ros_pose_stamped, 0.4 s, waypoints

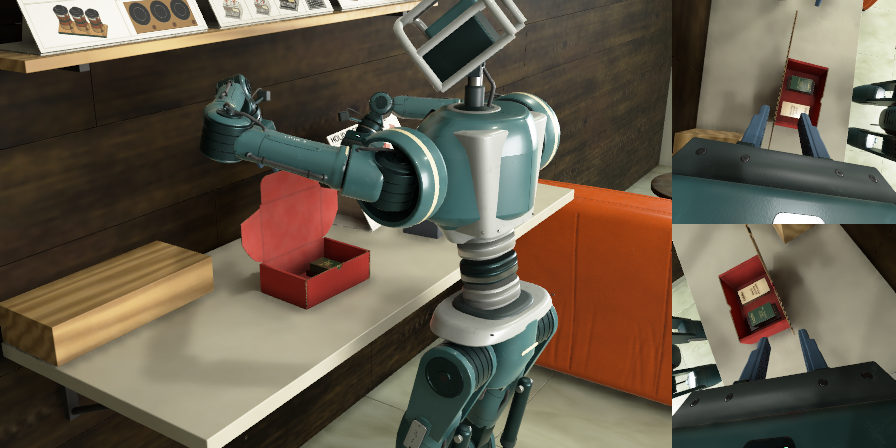R 516 -176 223, 7 59 -80, 98 -18 -5, 40. L 518 94 317, 3 -46 -89, -100 -2 -2, 40. Base. Camera -819 1331 830, 63 -69 -34, -74 -67 -1
right_pose: {position: {x: 0.5160, y: -0.1757, z: 0.2234}, orientation: {x: -0.735, y: -0.602, z: -0.225, w: 0.217}}
right_gripper: {position: 0.0403}
left_pose: {position: {x: 0.5178, y: 0.0939, z: 0.3172}, orientation: {x: 0.691, y: -0.682, z: 0.176, w: 0.160}}
left_gripper: {position: 0.0405}
base: {forward: 0.0000, left: 0.0000, turn_left: 0.000}

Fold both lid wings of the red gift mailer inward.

right_pose: {position: {x: 0.5294, y: -0.1795, z: 0.2263}, orientation: {x: -0.653, y: -0.675, z: -0.243, w: 0.241}}
left_pose: {position: {x: 0.5186, y: 0.0956, z: 0.3170}, orientation: {x: 0.693, y: -0.681, z: 0.179, w: 0.158}}
base: {forward: 0.0000, left: -0.0002, turn_left: 0.000}
